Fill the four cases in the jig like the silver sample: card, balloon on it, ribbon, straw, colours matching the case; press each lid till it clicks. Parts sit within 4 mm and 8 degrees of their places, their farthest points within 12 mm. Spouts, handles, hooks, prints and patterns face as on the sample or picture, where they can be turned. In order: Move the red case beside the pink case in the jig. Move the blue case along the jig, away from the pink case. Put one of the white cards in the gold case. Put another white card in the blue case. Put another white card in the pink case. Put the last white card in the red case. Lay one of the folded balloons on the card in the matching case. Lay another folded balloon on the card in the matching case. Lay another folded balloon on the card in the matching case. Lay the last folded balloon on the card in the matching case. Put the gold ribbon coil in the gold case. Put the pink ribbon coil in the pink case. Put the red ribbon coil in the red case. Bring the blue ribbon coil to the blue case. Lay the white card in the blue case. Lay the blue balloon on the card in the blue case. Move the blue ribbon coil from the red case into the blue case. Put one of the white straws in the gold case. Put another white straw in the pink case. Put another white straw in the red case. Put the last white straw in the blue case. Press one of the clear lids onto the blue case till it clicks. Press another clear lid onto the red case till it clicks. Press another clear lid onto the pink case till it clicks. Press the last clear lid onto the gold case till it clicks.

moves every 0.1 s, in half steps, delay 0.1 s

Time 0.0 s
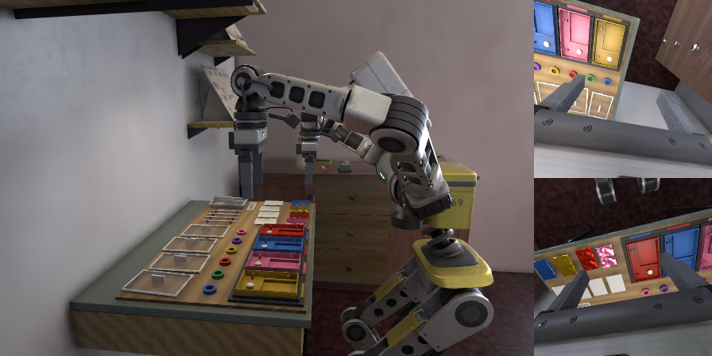C514 R539573533500600500485500401110e560532601 L497551429500600500485500401110e562516407

hold
B500500502
B500500509
B500500518
B501500527
L502500498 B501500535
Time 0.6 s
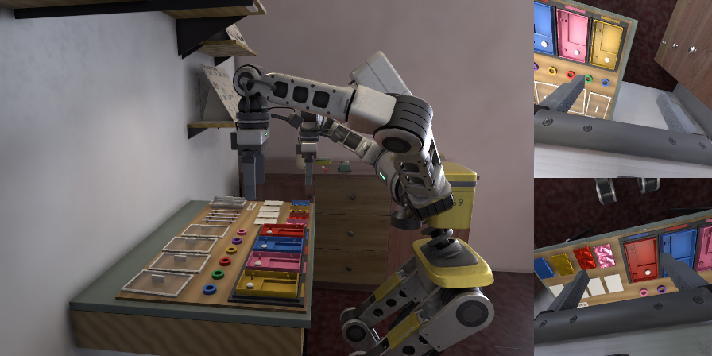C514 R538573531500600500489500401110e556532598 L499551424500600500489500401110e567516405

B501500543
R500500498 B501500551
B502500558
L500500498 B502500564
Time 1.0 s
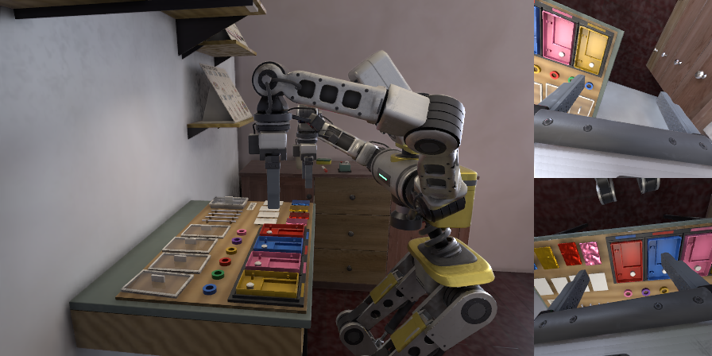C514 R535573519500600500502500400110e542532588 L511551409500600500502500400110e582516398

B502500569
B501500574
B502500578
B502500581
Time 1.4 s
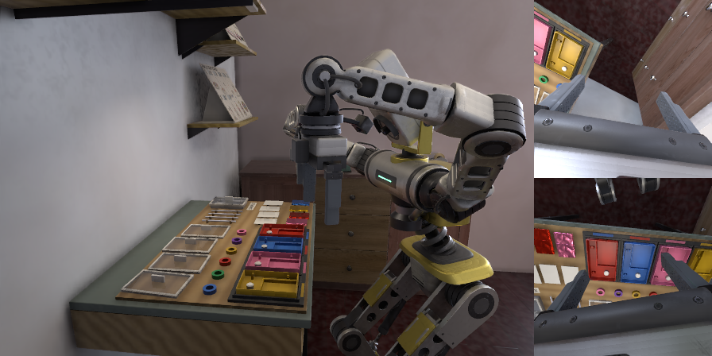C514 R533573501500600500523500403110e526532569 L533551388500600500523500403110e605517392

R500500498 L500500500 B502500583
B502501584
B502501584
B502500583
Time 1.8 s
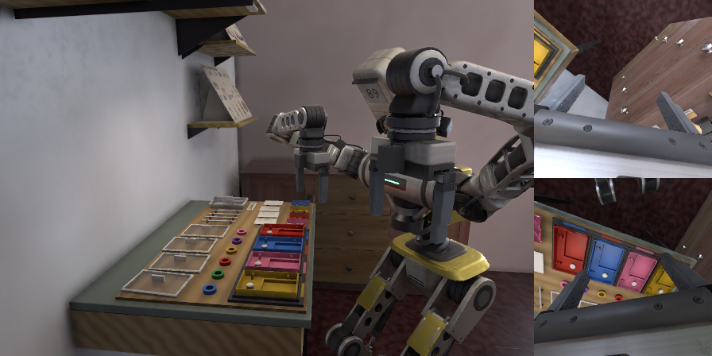C514 R535573480500600500546500411110e512532544 L563551370500600500546500411110e632517392

B502500581
B502500578
B502500574
B501500569
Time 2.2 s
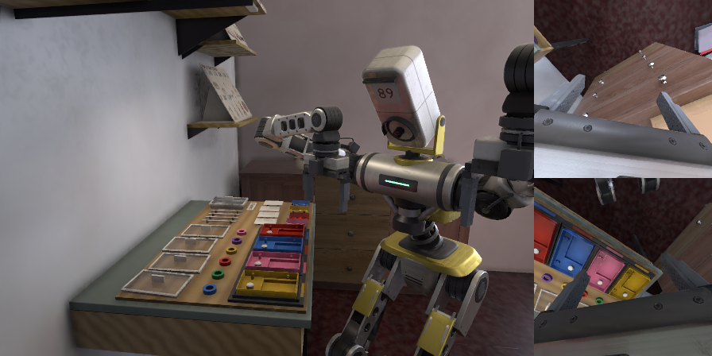C514 R543573461500600500566500425110e505532518 L595551361500600500566500425110e657517398

R499500502 B501500564
B501500557
B502500550
B501500543
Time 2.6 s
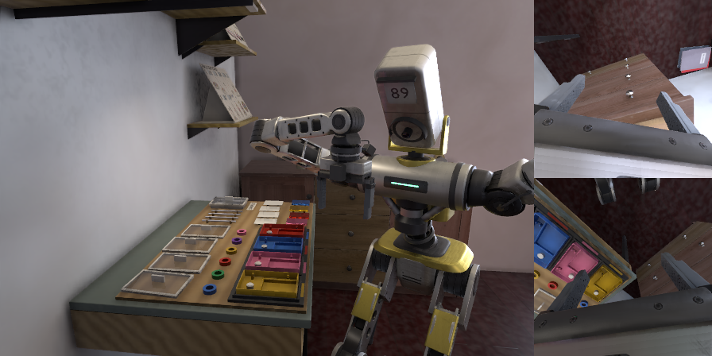C514 R551573448500600500578500438110e504532498 L622551359500600500578500438110e674517407

L497500500 B501500535
B501500526
R498500501 B501500517
L497500500 B500500509
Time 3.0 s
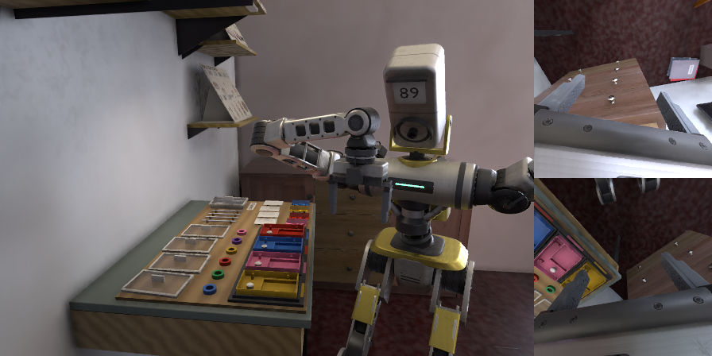C514 R557573441500600500584500446110e504532488 L635551360500600500584500446110e682516411

L498500501 B505500502
B519500500
B535500500
R497502495 B548500500
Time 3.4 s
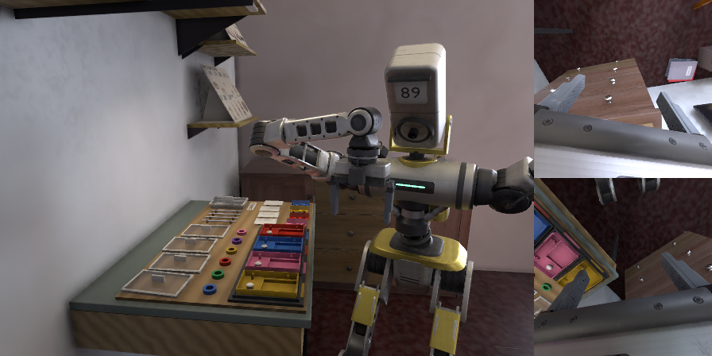C514 R555572437500600500584500447110e500532482 L633551357500600500585500447110e678516406

B554500500
B552500500
B543500500
B529500500
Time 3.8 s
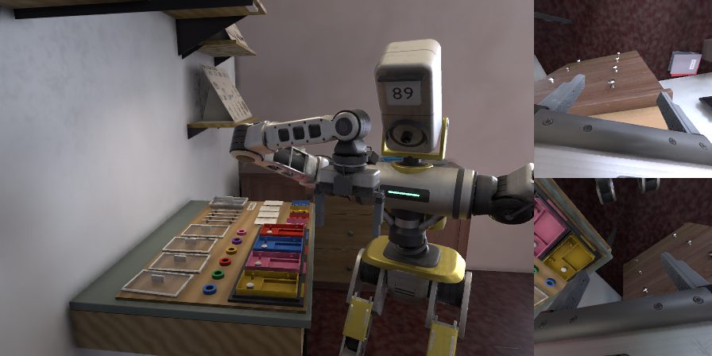C514 R543573418500600500584500446110e489532464 L621552337500600500585500447110e667516388

B512500500
B501500496
B498500487
B499500477
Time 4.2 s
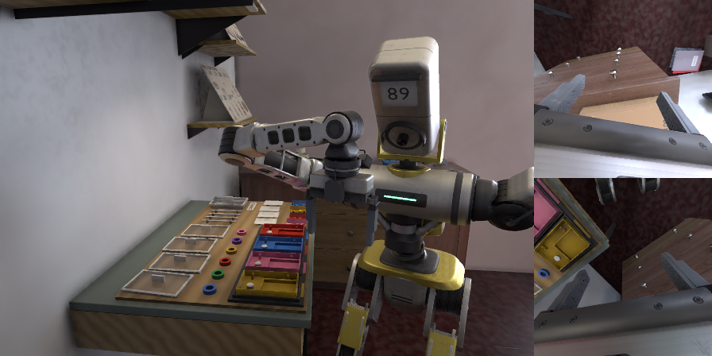C514 R540572415500600500584500446110e487532463 L618551333500600500584500446110e664516384

R497502500 L496502498 B501500468
B502500460
B502500452
L497500500 B502500444
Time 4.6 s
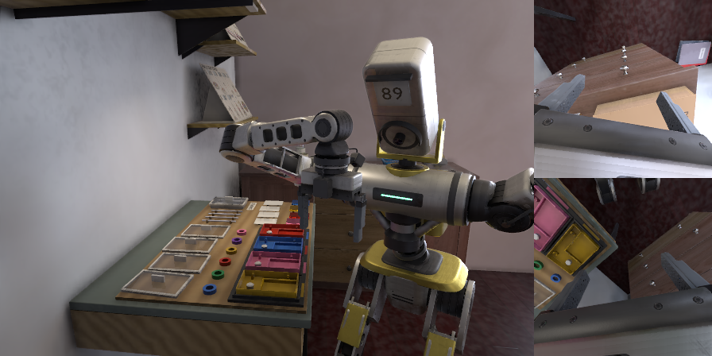C514 R533573421500600500578500438110e486532476 L603551332500600500578500438110e652516377

B502500437
R499500501 B502500432
B502500427
B502500423
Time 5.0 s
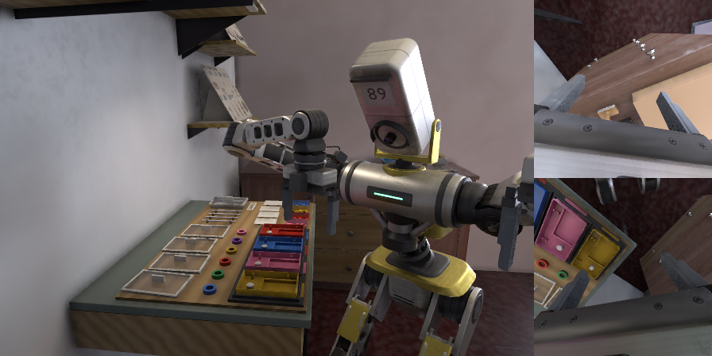C514 R523573434500600500565500424110e487532498 L574551333500600500565500424110e631516368

B502500419
L499500502 B502500417
B502500417
B502499417
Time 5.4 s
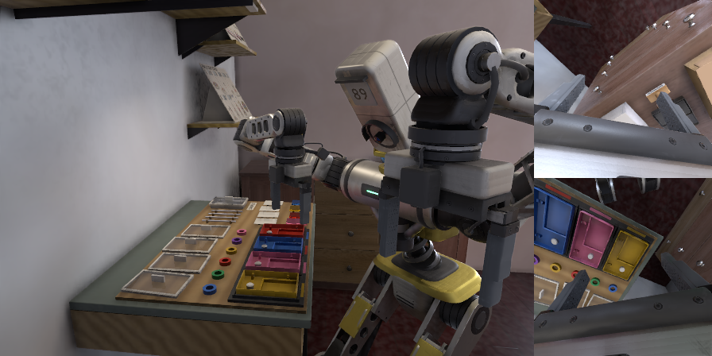C514 R515573452500600500545500411110e495532523 L540551342500600500545500411110e603516362

B502499418
B502500421
B502500425
L500500498 B502500429
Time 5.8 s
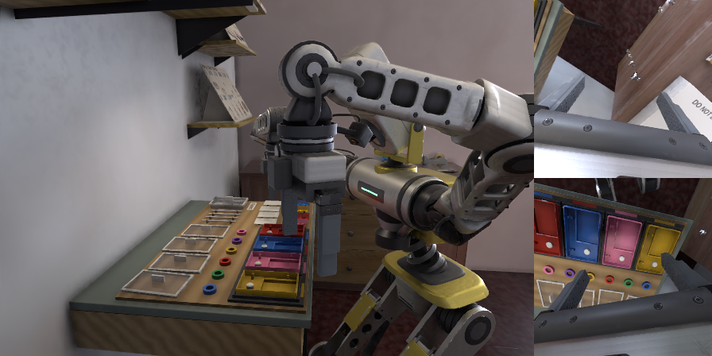C514 R511573473500600500522500402110e509532545 L509551360500600500522500403110e576516364

B501500434
B501500440
L502500498 B501500447
B502500455
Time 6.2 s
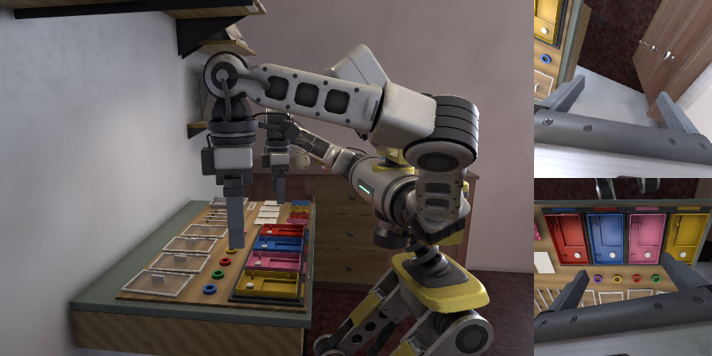C514 R512573489500600500503500400110e522532560 L489551378500600500503500400110e555516370

B501500464
R500500498 B501500473
L502500498 B500500482
B500500491
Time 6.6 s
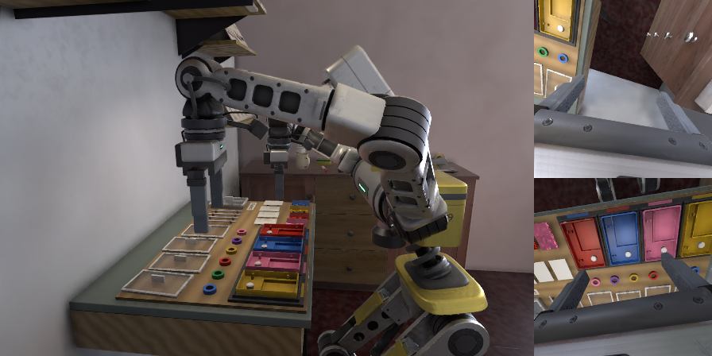C514 R513573497500600500493500400110e529532566 L479551389500600500493500400110e546516373

R500500498 L502500498
hold
hold
hold
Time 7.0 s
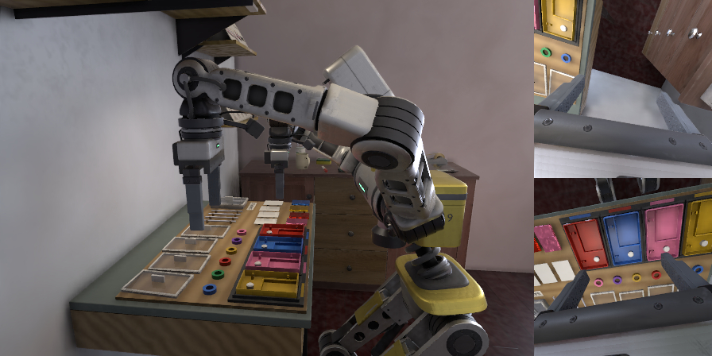C514 R513573497500600500492500400110e530532566 L479551390500600500493500400110e546516373

hold
E488512
E464536
E438562
E426574
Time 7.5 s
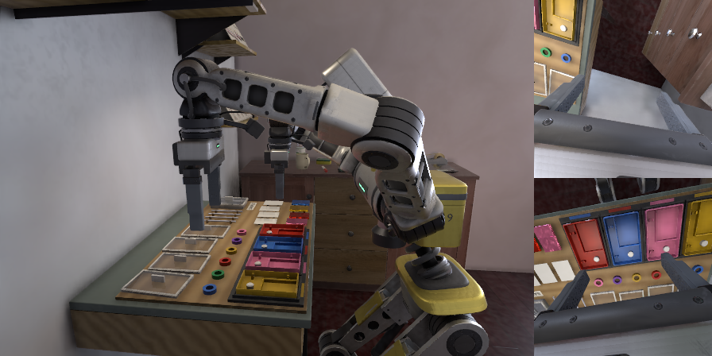C514 R513573497500600500492500400110e530532566 L479551390500600500493500400110e546516373

E436564
hold
hold
hold
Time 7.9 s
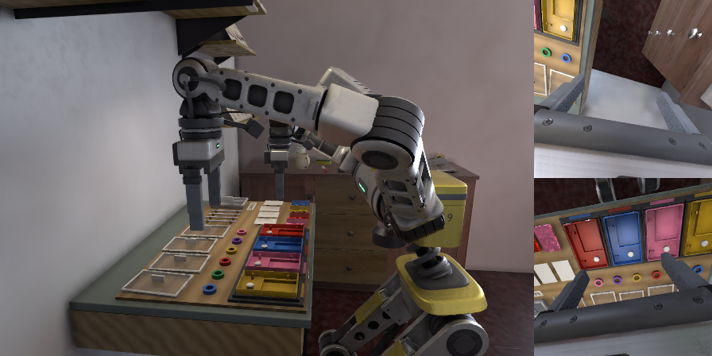C514 R513573497500600500492500400110e530532566 L479551390500600500493500400110e546516373

hold
hold
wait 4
L499496498499502503500
L497492495499504507500
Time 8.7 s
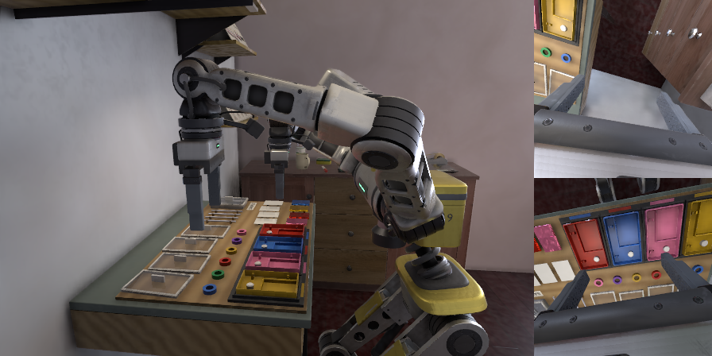C514 R513573497500600500492500400110e530532566 L479551390500600500492500400110e546516373

L497490493498506510500
L497488493497506512500e519490498
L495484494496508515500e522486500
L494480492494510516500e525488497
